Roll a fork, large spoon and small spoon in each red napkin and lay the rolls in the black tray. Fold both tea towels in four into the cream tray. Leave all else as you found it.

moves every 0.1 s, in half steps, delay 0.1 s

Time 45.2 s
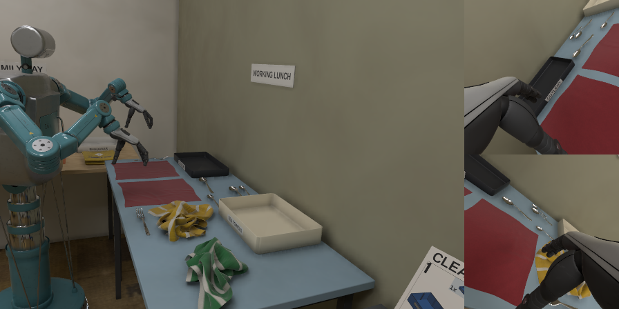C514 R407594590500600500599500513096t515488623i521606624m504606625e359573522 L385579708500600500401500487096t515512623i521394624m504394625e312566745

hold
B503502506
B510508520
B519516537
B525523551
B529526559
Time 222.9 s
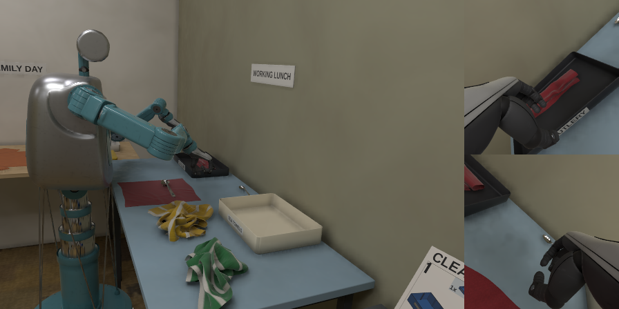C514 R478616627503600501594497535005t517533606i518562607m506543574e449563544 L438601711500600500408500461046t515484624i521422626m504423625e354589720

R586510497502500496500
R586514497502500496500e508492518
R585516499502500496500
R584520500502500496500
R582522506
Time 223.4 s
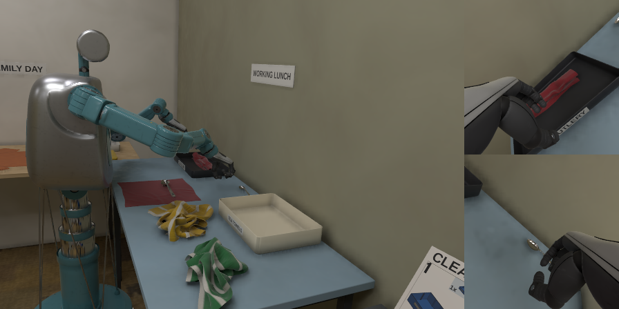C514 R503620626505600502593495535005t517533606i518562607m506543574e450562550 L438601711500600500408500461046t515484624i521422626m504423625e354589720

R568526509
R554528510501500498500
R538526507
R526522506
hold
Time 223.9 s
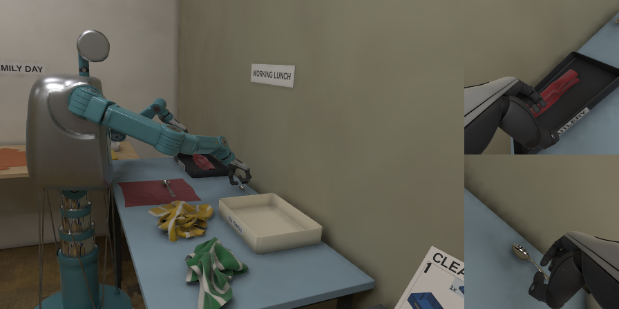C514 R518626628506600502593494535005t517533606i518562607m506543574e450564562 L438601711500600500408500461046t515484624i521422626m504423625e354589720

R504504502
hold
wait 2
R502500501
R506502502
R508504506
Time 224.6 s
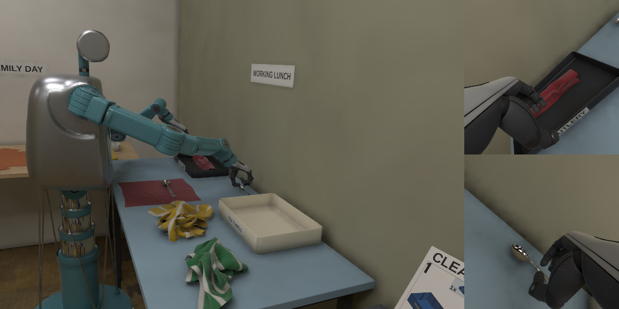C514 R520628628506600502593493535005t517533606i518562607m506543574e450564562 L438601711500600500408500461046t515484624i521422626m504423625e354589720

R508504506
R509506504
R508506501
R507508503
R506508502
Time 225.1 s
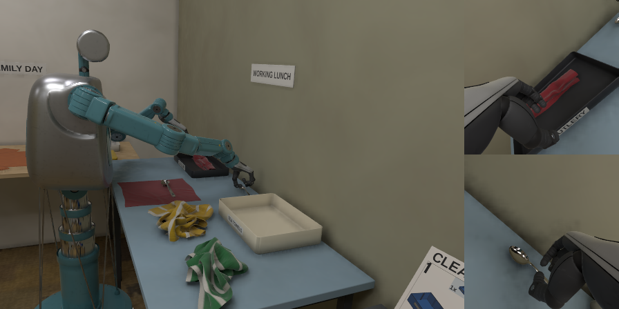C514 R522629629506600503593493535005t517533606i518562607m506543574e450564567 L438601711500600500408500461046t515484624i521422626m504423625e354589720

R504510502
R504510502
R501512503
R502512501
R500512500
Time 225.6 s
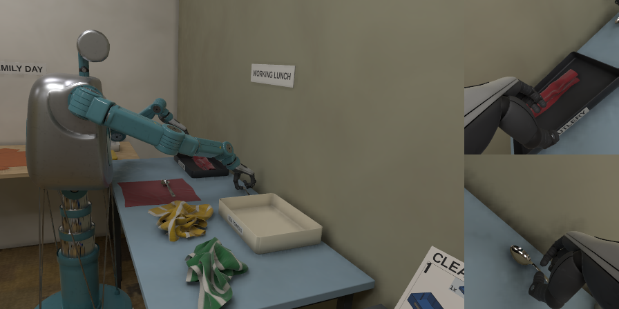C514 R523632630506600503593493535005t517533606i518562607m506543574e449565569 L438601711500600500408500461046t515484624i521422626m504423625e354589720

R500510500
R500508500
hold
hold
hold
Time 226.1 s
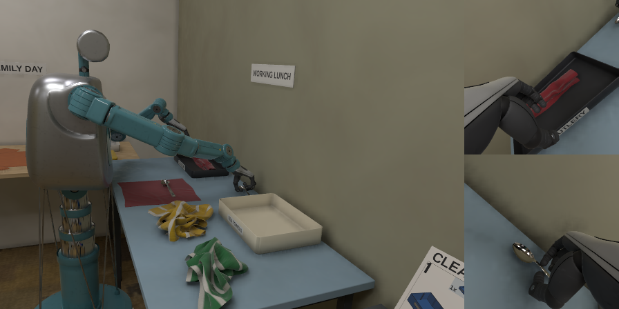C514 R523634630506600502593493535005t517533606i518562607m506543574e448566570 L438601711500600500408500461046t515484624i521422626m504423625e354589720

Rt500504500i500495500
hold
hold
Ri500495500
Rt500501500
Rt500501500i500495500
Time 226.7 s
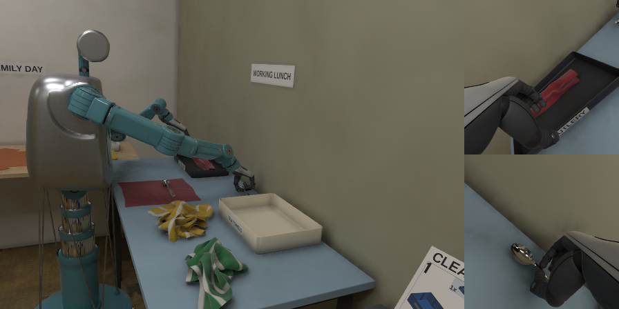C514 R523634630506600502593493535000t517537606i519556608m506543574e448566570 L438601711500600500408500461046t515484624i521422626m504423625e354589720

Rt500502501i500495500
Rt500503501i500499500
Rt500500499i500499498
Rt501502497i501497497m500500497
Rt501501498
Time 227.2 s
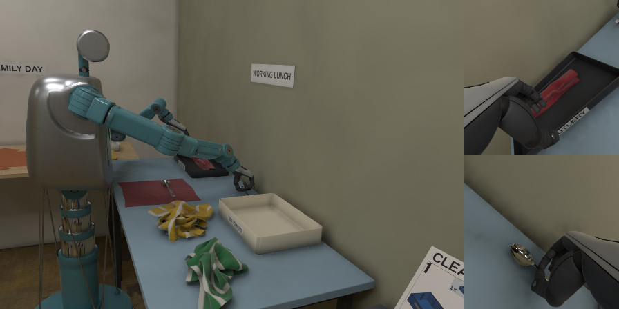C514 R523633630506600502593493535000t517537606i519554608m506543574e448566570 L438601711500600500408500461046t515484624i521422626m504423625e354589720

Rt501503499i501496499m500500497
Rt500503499m500500497
Rm500500497
Rm500500497
R500500500
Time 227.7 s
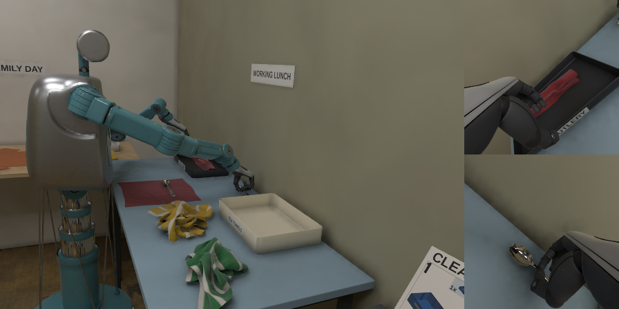C514 R523634630506600502593493535000t518537606i520552608m506544569e448566570 L438601711500600500408500461046t515484624i521422626m504423625e354589720

R498494499m500500497
R498486499
R498480499
R498480499t501504498m500501498
R498480499
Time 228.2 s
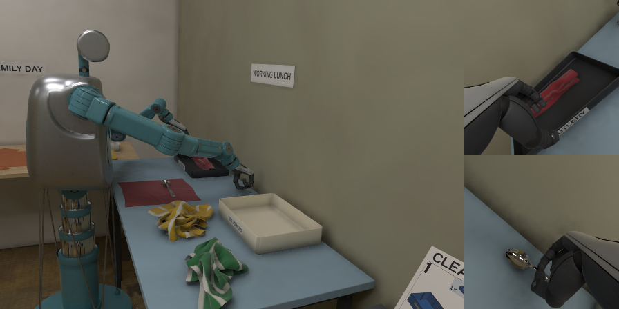C514 R522631630506600502593493535000t517537606i520552608m506544566e449565568 L438601711500600500408500461046t515484624i521422626m504423625e354589720

R498480499e507486488
hold
hold
hold
hold
R491494501
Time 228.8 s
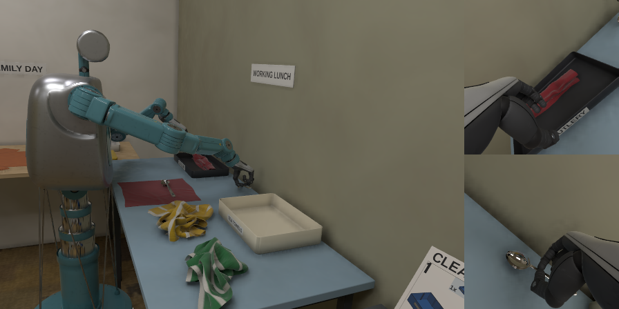C514 R522628630506600502593493535000t518537606i520552608m506545564e450563566 L438601711500600500408500461046t515484624i521422626m504423625e354589720

R480486500
R468480498
R457476495
R441476495
R432480498
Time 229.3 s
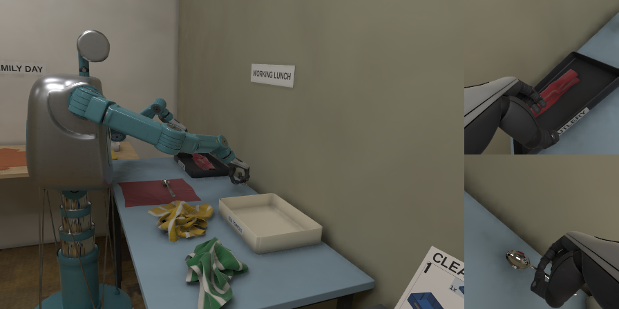C514 R516624629507600502593493535000t518537606i520552608m506545564e451563559 L438601711500600500408500461046t515484624i521422626m504423625e354589720

R425488499499500502500
R421494502498500504500e495500470
R421496502e497500477
R421498502498500504500e495504481
R421500502e495508485
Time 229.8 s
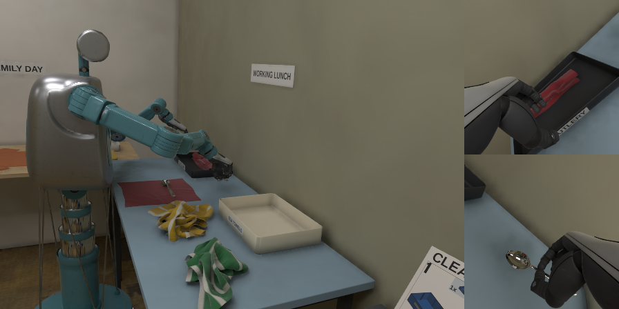C514 R494620629506600502594494535000t518537606i520552608m506545564e449563548 L438601711500600500408500461046t515484624i521422626m504423625e354589720

R420498504498500504500
R420498504498500504500
R420498504
R420500504498500504500
R422500505e496510505
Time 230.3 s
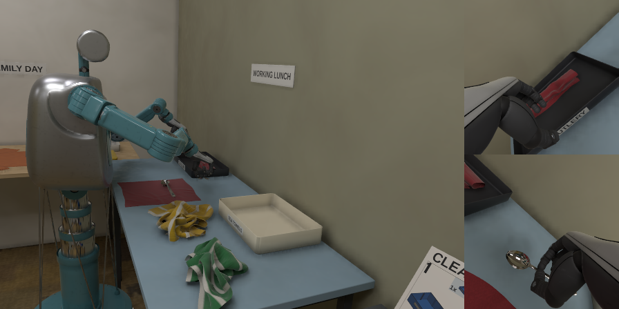C514 R475620630504600501594496535000t518537606i520552608m506545564e448566547 L438601711500600500408500461046t515484624i521422626m504423625e354589720

R422500505498500504500e496510509
R421498502e495514511
R419500501498500504500e494518515
R421500502e495518517
R422506500498500504500t501505498i500498500
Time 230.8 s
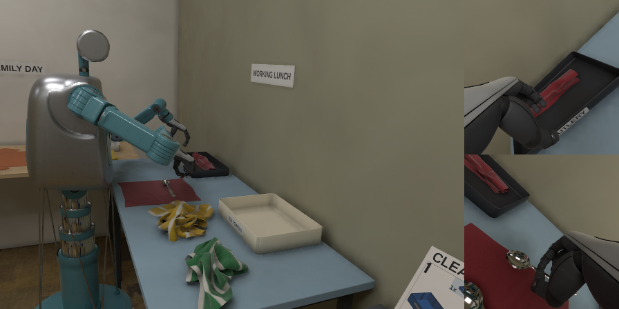C514 R452620630501600501594499535000t518537606i520552608m506545564e446571550 L438601711500600500408500461046t515484624i521422626m504423625e354589720

R425512499
R442522498
R464530498
R484532498
R496528500
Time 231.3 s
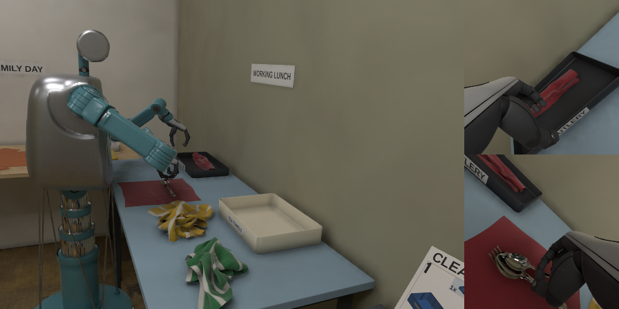C514 R437625630500600500594500535000t518538606i519552609m506545564e443577553 L438601711500600500408500461046t515484624i521422626m504423625e354589720

R500518500
hold
hold
hold
hold
R500502500500504500500
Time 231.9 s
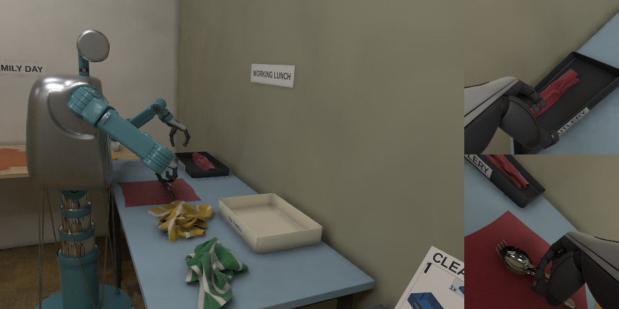C514 R437628630500600500594500535000t518538606i519553609m506545564e442578553 L438601711500600500408500461046t515484624i521422626m504423625e354589720

R502504501500508500500
R502504501500508500500
R500504500500506500500
R500502500500506500500
R500502500
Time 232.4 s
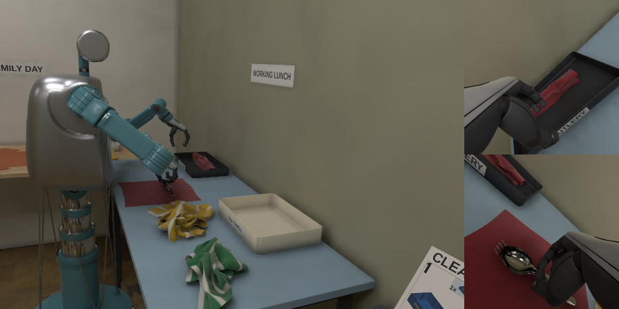C514 R437629630500600500596500530000t518538606i519553609m506545564e442579554 L438601711500600500408500461046t515484624i521422626m504423625e354589720

hold
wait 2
Rt501502499i500498499
Rt499500500i500499500
Rt500499500i500501500
Rt500498500i500502500
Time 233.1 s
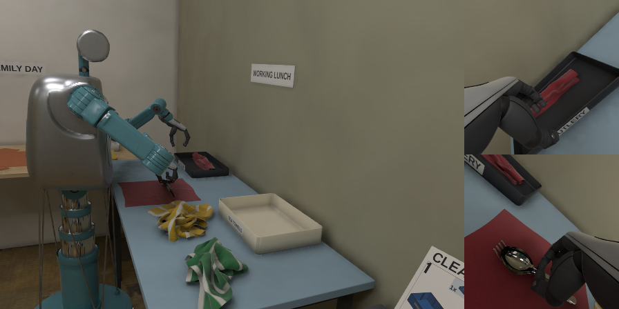C514 R437629630500600500596500528000t518538606i519553609m506545564e441580554 L438601711500600500408500461046t515484624i521422626m504423625e354589720

Rt500497500i500503500
Rt500497500i499504500m500500501
Rt500492500i499510499m500499505
Rt500492501m500500506
Rt500496500m500500506
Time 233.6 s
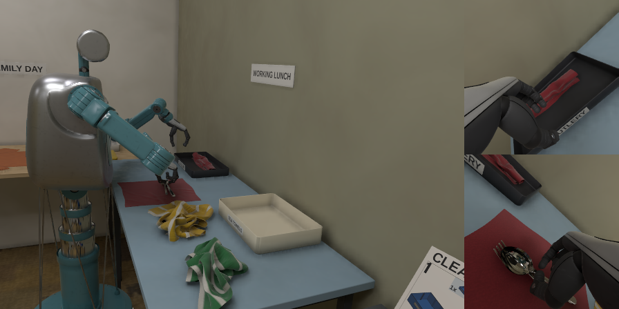C514 R437629630500600500596500528006t517532606i518561609m506544567e441580554 L438601711500600500408500461046t515484624i521422626m504423625e354589720

Ri499502499m500500505
hold
Rm500500503
hold
Rm500500501
hold
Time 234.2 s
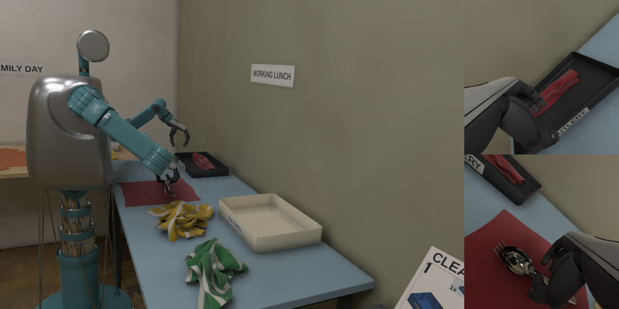C514 R437629630500600500596500528010t517530606i518565608m506544574e441580554 L438601711500600500408500461046t515484624i521422626m504423625e354589720

R500498500
R500488500e507490503
R500476500
R503464499
R505456498500496500500
R519456491500486500500
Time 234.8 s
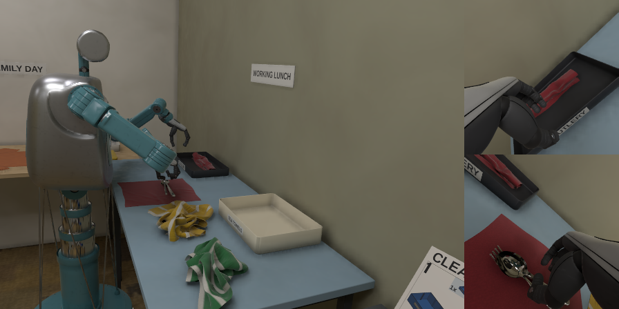C514 R438623630500600500596500529010t517530606i518565608m506544574e443578555 L438601711500600500408500461046t515484624i521422626m504423625e354589720

R535462484500476500500
R554470479500472500500
R568476476500472500500
R576480479500472500500e508448434
R578482485500474500500e506450448
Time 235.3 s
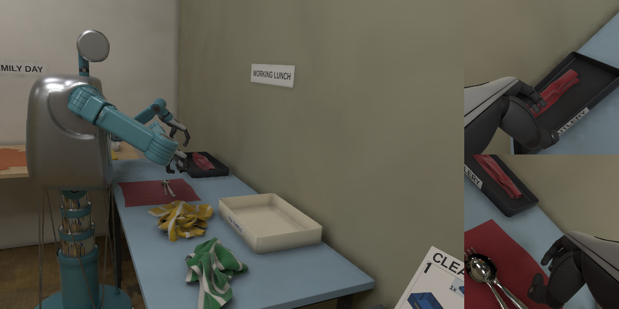C514 R450615625500600500587500549010t517530606i518565608m506544574e447568543 L438601711500600500408500461046t515484624i521422626m504423625e354589720

R581486493500478500500
R581488499500480500500
R571490501501484498500
R559494505503486499500
R544498503502490501500
